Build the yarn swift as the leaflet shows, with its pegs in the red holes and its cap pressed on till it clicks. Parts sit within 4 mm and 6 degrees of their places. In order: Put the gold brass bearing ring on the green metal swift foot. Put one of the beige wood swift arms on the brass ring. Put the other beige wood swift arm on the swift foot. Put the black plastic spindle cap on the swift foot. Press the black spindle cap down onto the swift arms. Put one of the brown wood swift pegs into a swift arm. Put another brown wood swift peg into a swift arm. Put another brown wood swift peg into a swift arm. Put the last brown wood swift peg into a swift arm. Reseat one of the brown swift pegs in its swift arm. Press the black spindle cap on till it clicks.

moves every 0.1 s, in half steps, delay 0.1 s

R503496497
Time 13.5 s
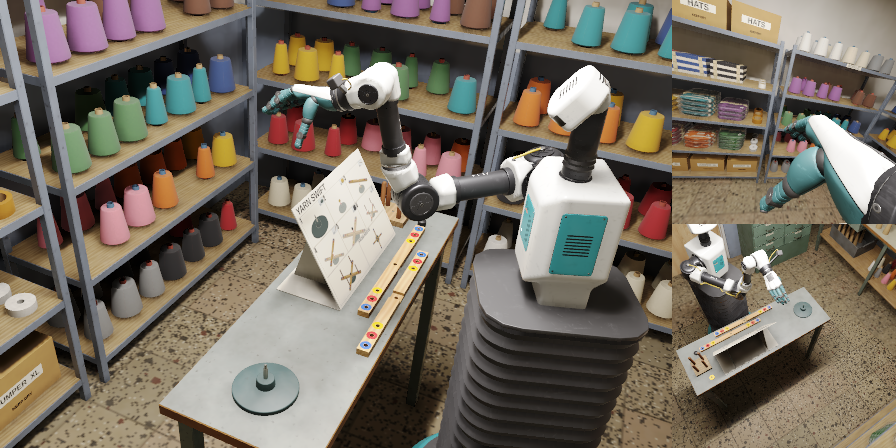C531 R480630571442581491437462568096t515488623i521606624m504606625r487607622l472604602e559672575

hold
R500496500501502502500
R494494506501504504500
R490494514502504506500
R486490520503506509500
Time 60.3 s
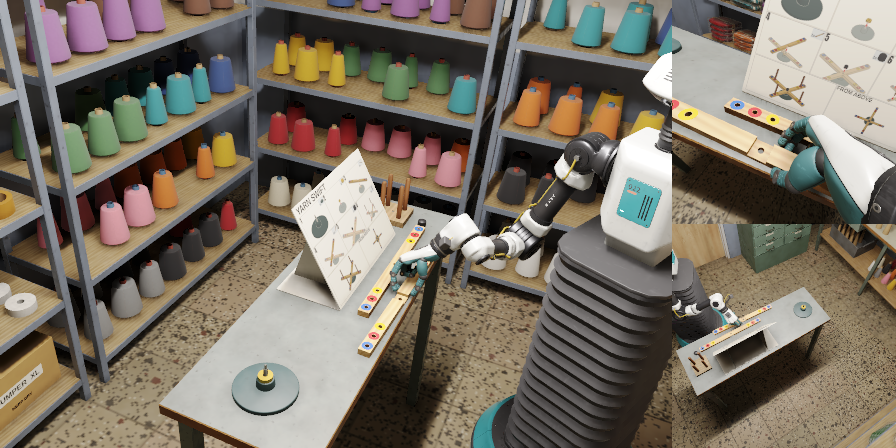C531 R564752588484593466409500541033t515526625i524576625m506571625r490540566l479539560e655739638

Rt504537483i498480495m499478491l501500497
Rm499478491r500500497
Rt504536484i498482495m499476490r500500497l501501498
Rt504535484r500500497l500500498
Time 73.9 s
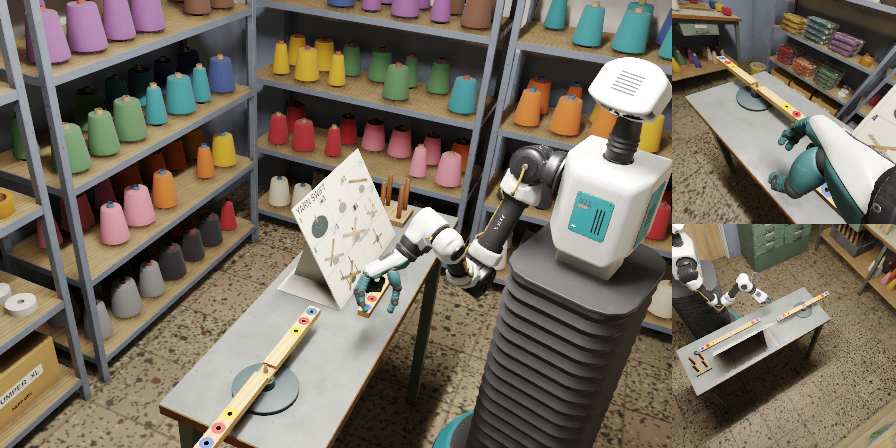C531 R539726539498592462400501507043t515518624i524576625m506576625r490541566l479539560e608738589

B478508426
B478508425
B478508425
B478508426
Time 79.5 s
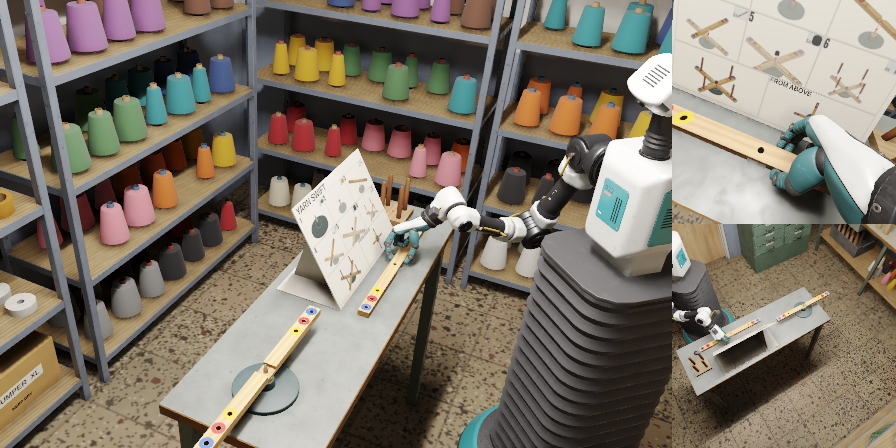C531 R562753626484593466409500542031t515523624i524569625m507569625r490541566l479539560e665738651

Ri500499500m499500500
Rt501515497i499495499m499494498r500500498l500500499
Rt502531491i498488496m499488495r500500497l501500497
Rt504540484i497482494m499482493
Rt503530489i498485495m499485494r500500497l501501497
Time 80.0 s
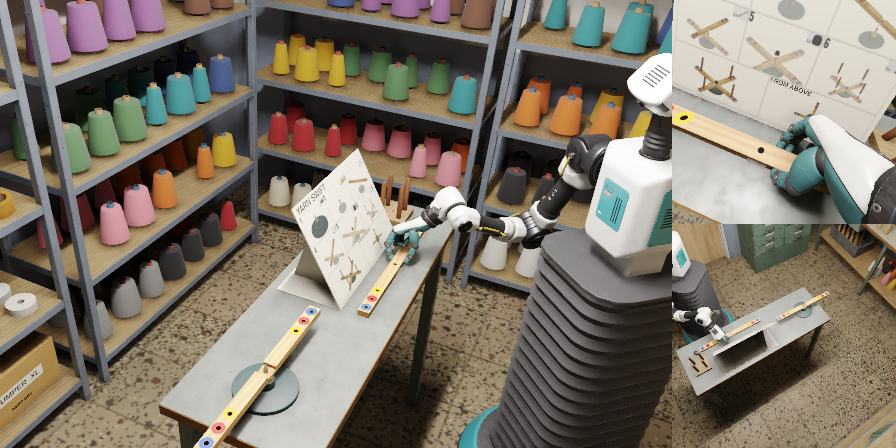C531 R562753626484593466409500542027t515525624i524567625m506567625r490541565l479539559e665738651

Rt503525491i499487496m499487495r500500497l501500497
Rt503529489i499485495m500485494r500500497l500500498
Rt504533487i498483494m500484493r500500497l500500498
Rt503531488i498484495r500500497l500500498
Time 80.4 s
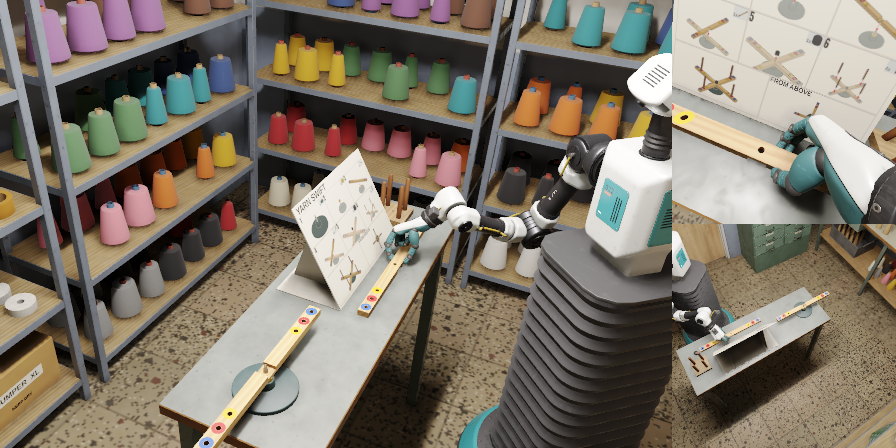C531 R562753626485593466409500542026t515526624i524567625m506567624r490540561l479539555e665738651

Rt502525491i498487496m499488495l500501498
R500492498r500501497l500501498
R500482498
R500464498l500501499
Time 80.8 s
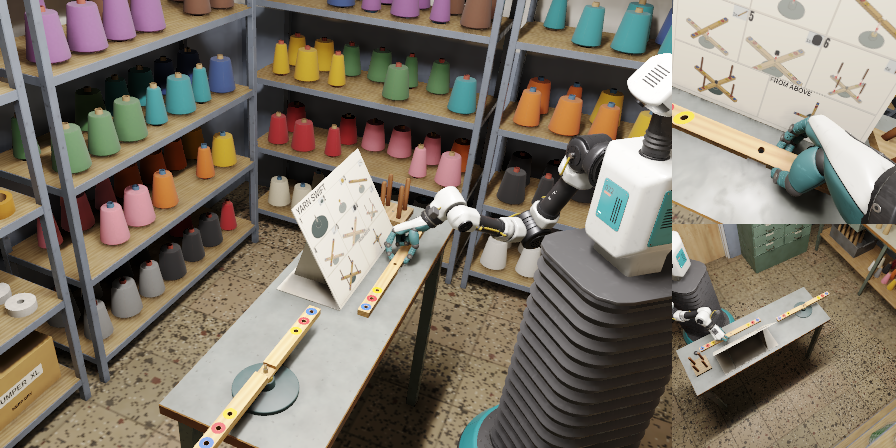C531 R562752626485593466409500542026t515526624i523567625m506567624r491541557l479540552e665738651

R502448498r499501499
R506434492500506500500t503527491m499487495l500501499
R515426485500514500500t503531488i499484495m499485494r499502499
R521430479500518500500t504535486i498483494m500484493
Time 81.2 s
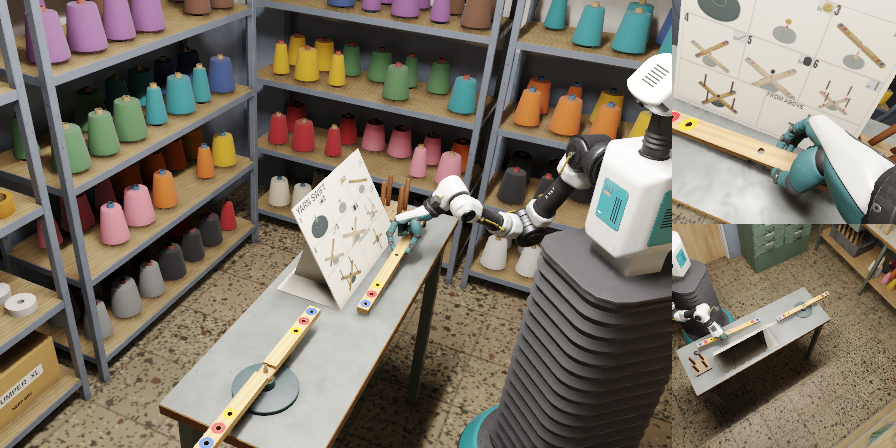C531 R563742625484593467411500545026t515526624i523567625m506567624r490542556l478541551e661737652

R521446479500518500500t504536485i498482494m500483493
R517468483500514500500
hold
R502494498
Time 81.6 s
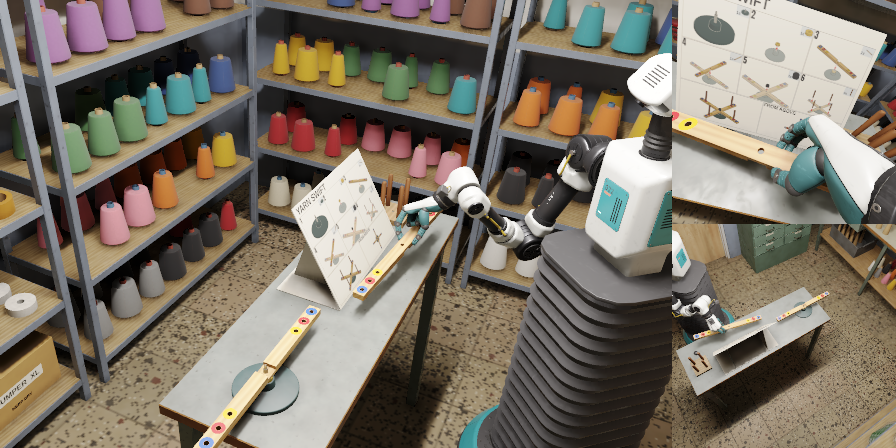C531 R566732622480593469416500555026t515526624i523567625m506567624r490543556l478542551e657740638

hold
hold
B501501500
B503505500
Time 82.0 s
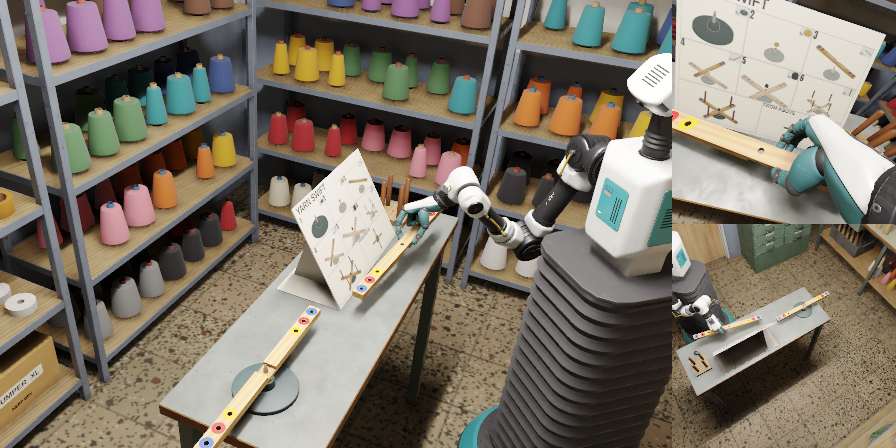C531 R566732622480593469416500555026t515526624i523567625m506567624r490543556l478542551e656740637

R502496496 B505510499
B508515498
B512520498
B515525498
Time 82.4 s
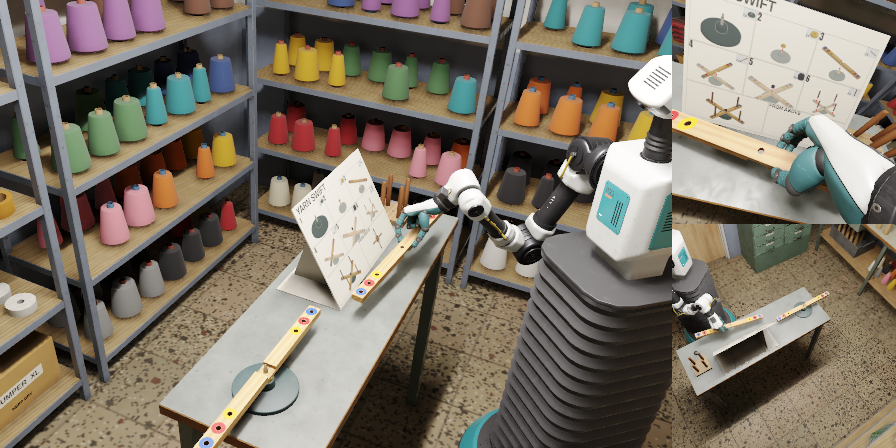C531 R565732617480593469416500555026t515526624i523567625m506567624r490543556l478542551e656740632

B517530497
B520535497
B522539497
B524542496
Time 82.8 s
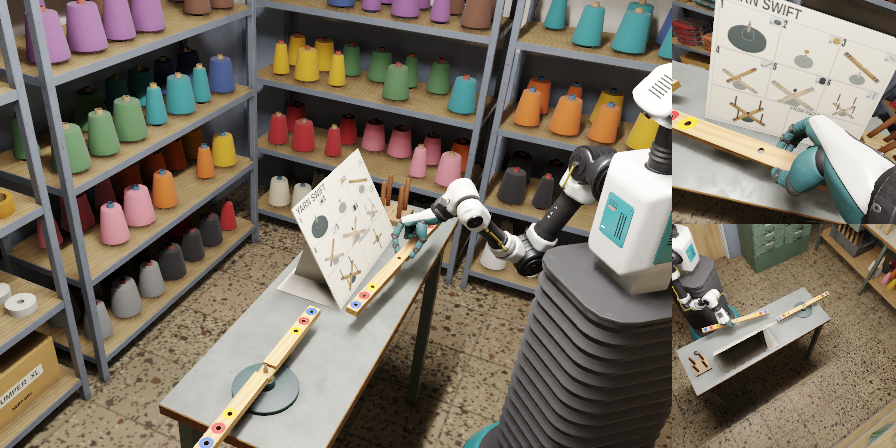C531 R562732602480593469417500556026t515526624i523567625m506567624r490543556l478542551e653740618

B527546495
B528549495
B530553496
B532556495
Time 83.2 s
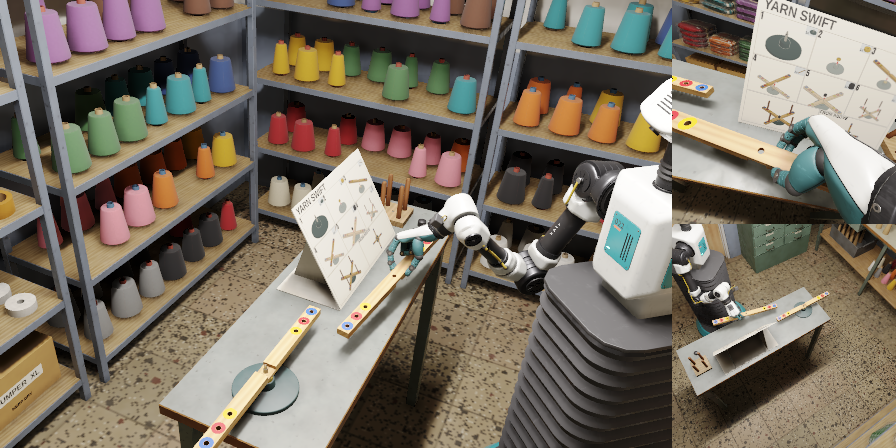C531 R557732581479593469418500557026t515526624i523567625m506567624r490543556l478542551e648740597

B534558495
B534559495
B535561494
B536562494
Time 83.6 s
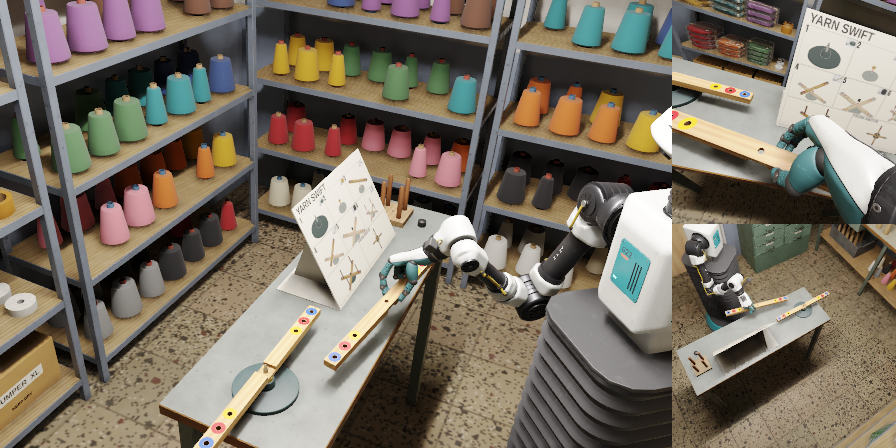C531 R550732554479593469419500558026t515526624i523567625m506567624r490543556l478542551e642740569

B536562494
B537564494
B536563494
B535561495
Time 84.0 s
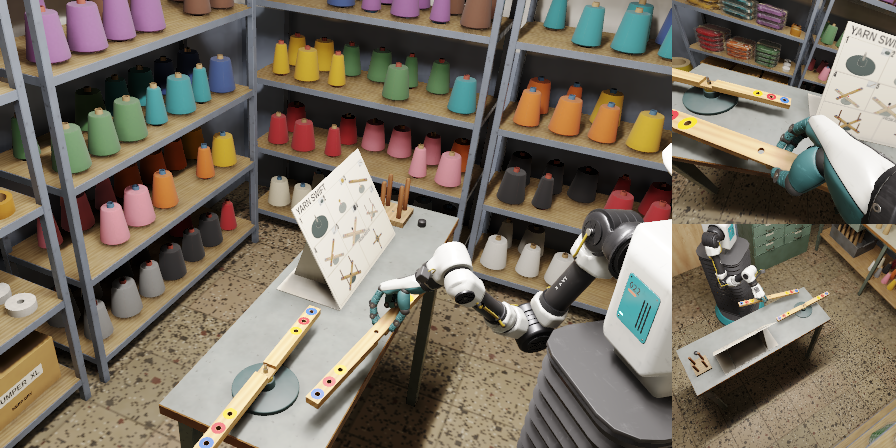C531 R541732522478593470420500560026t515526624i523567625m506567624r490543556l478542551e632740531

B535561495
B535560494
B533557494
B532555495
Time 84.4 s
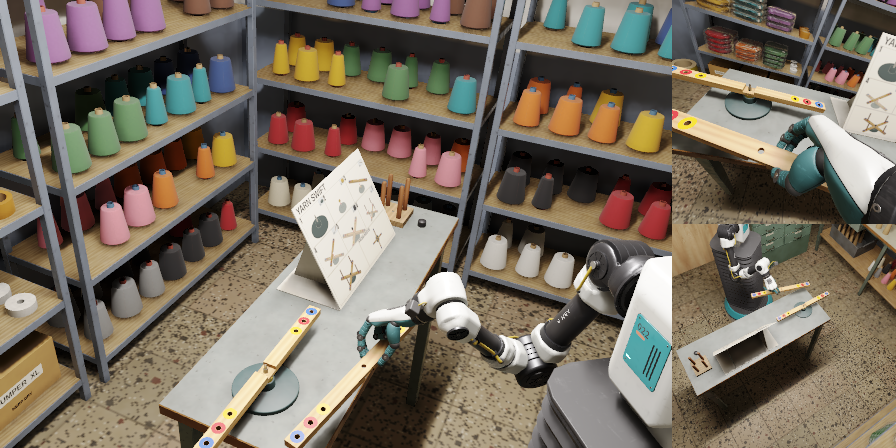C531 R534732498478593470421500561026t515526624i523567625m506567624r490543556l478542551e626740510

B531553495
B528549496
B526546496
B524543496
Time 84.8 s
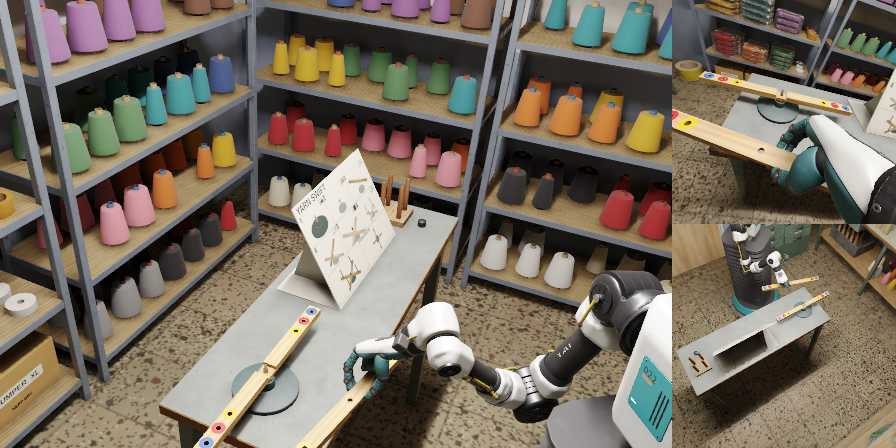C531 R526733474477593471422500562026t515526624i523567625m506567624r490543556l478542551e619740485

B522538496
B520535497
B517530497
B515525498
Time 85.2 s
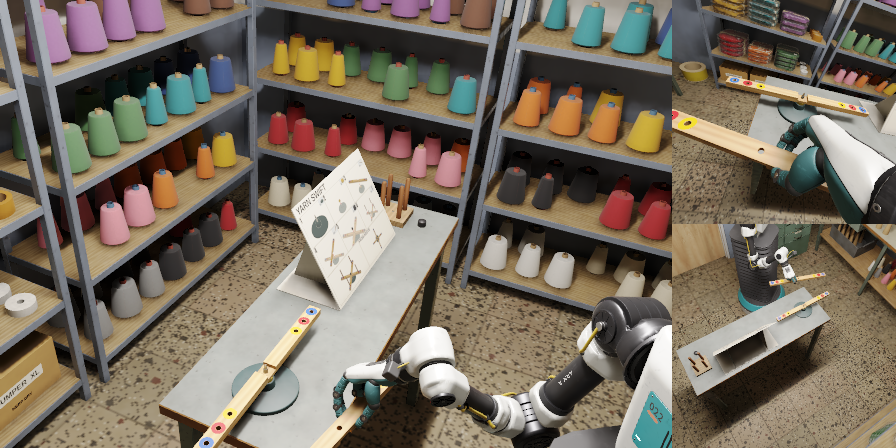C531 R521733458477593471422500563026t515526624i523567625m506567624r490543556l478542551e614739466

B512520498
B509515499
B505510499
B503505499
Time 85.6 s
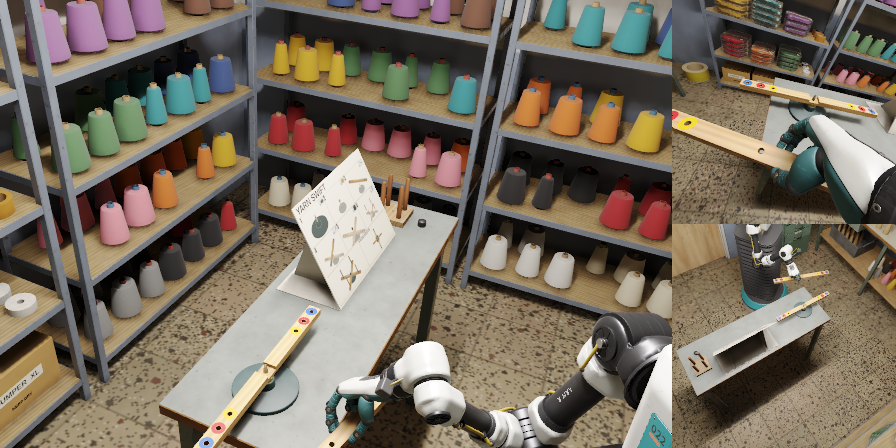C531 R518732449477593471423500563026t515526624i523567625m506567624r490543556l478542551e610739457

hold
hold
hold
hold
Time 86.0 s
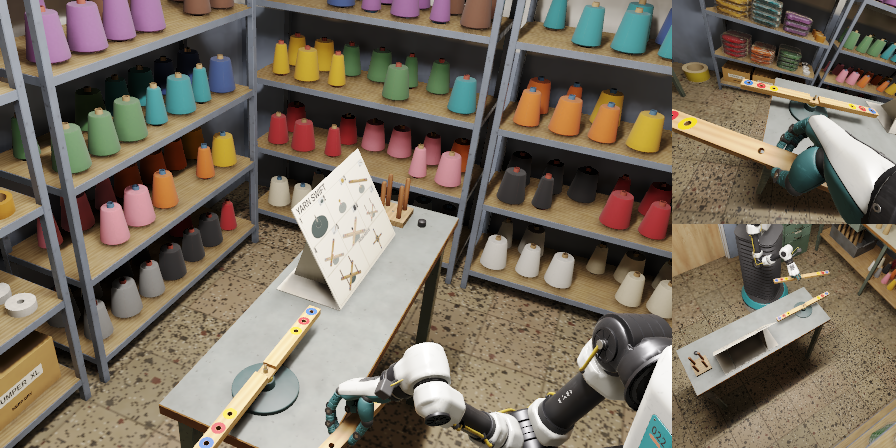C531 R518732449477593471423500563026t515526624i523567625m506567624r490543556l478542551e610739455

R500496498500502500500
R494496506500508500500
R487496519500516500500
R480496531500528500500
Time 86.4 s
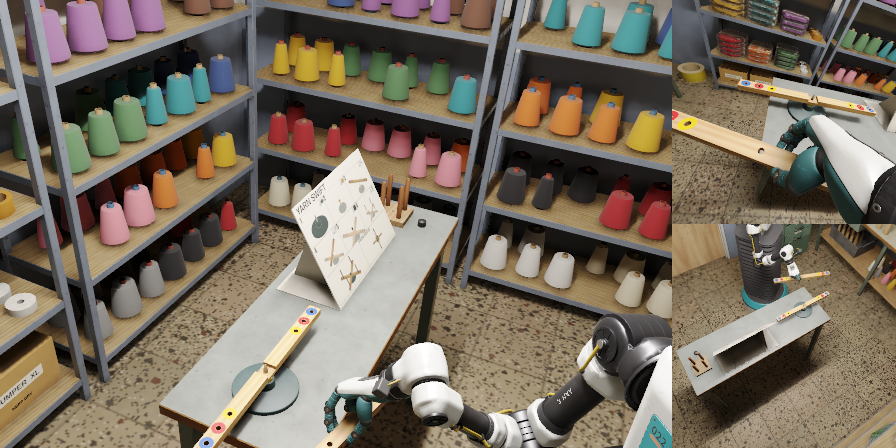C531 R517732450476593472425501566026t515526624i523567625m506567624r490543556l478542551e609739455

R473494540500536502500
R469494542500538502500
R469496542500538500500
R471496542502540500500
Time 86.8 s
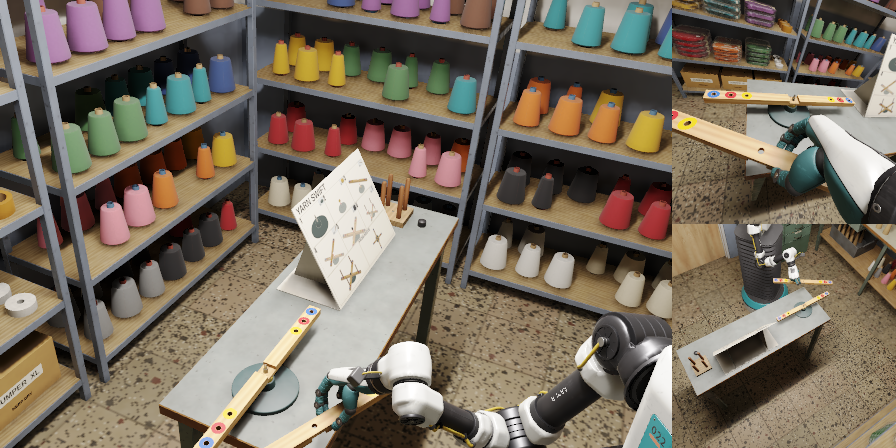C531 R511732459469593479444501583026t515526624i523567625m506567624r490543556l478542551e604738454

R471496544502540500500
R471496542500538502500
R469494544500538502500
R469494544500540500500
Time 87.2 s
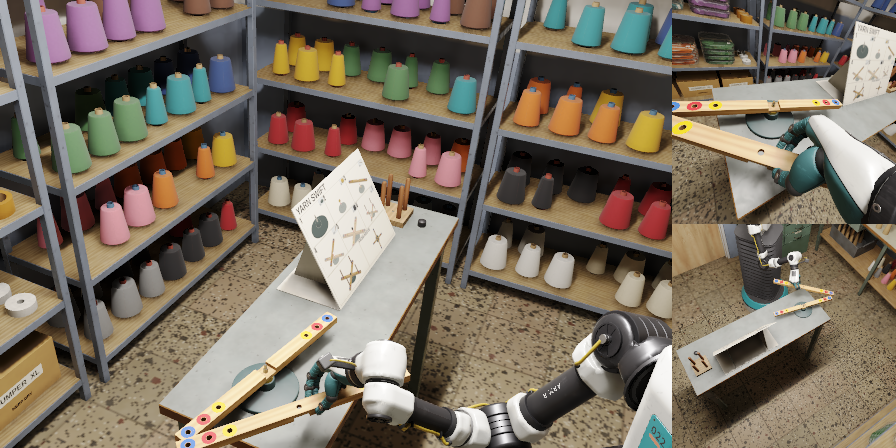C531 R504733469465593488470501595026t513526624i523566625m506567624r490543556l478542551e596735454

R469494542502540500500
R471496542502538502500
R471496542500538502500
R471494544500540500500
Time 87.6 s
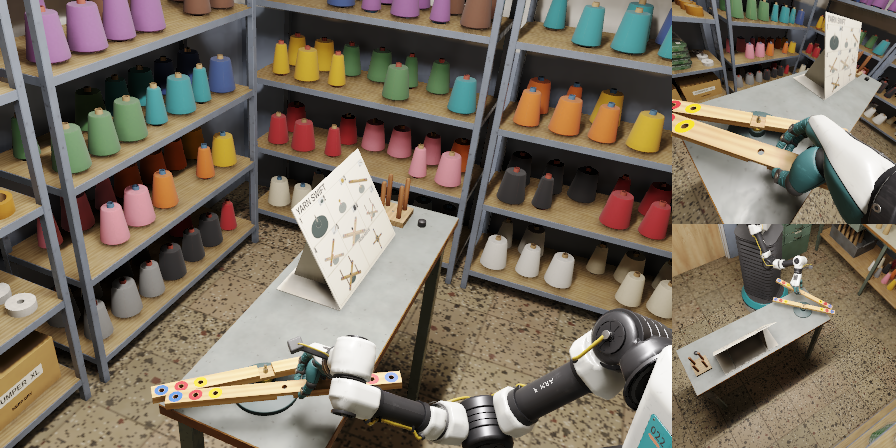C531 R496733481463593501502500600026t514526624i523566625m506567624r490543556l478542551e584728453

R469494542500540500500
R469494542502538502500
R469494542502538502500
R474494536500532502500
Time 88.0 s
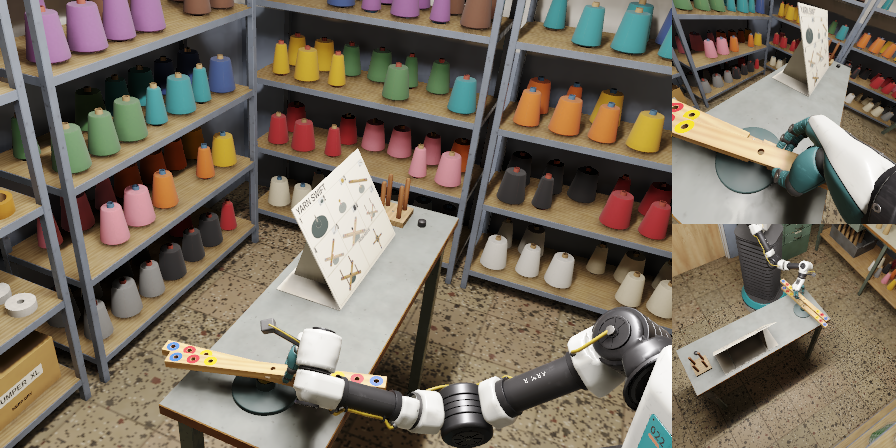C531 R489733490464593510527500596026t514526624i523566625m506567624r490543556l478542551e575721452

R482494527500524500500
R493494515500514500500
hold
hold
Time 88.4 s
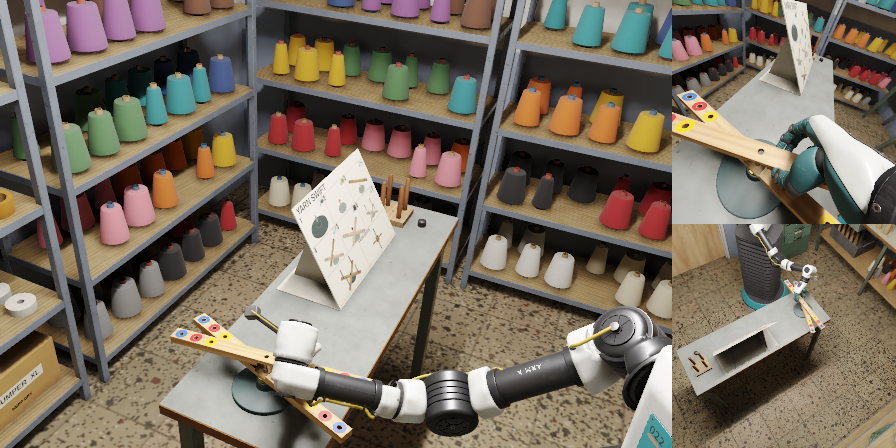C531 R486733495467593515542500591026t514526624i523566625m506567624r490543556l478542551e567713452

hold
hold
Rt506536485i498482493
hold
